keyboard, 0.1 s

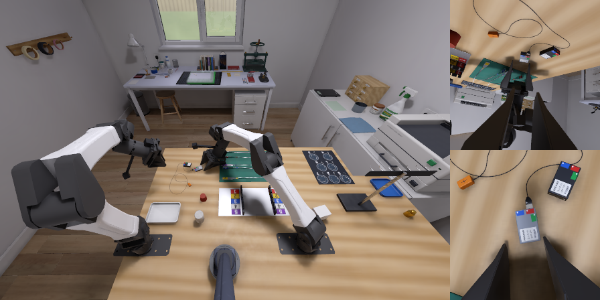R -114 627 492, -43 87 -23, -45 1 89, 44. L -275 517 423, 67 68 31, -42 0 91, 26. Camera 1517, 0 72 70, 100 0 0

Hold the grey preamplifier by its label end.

R> d11 r16 w5 i1
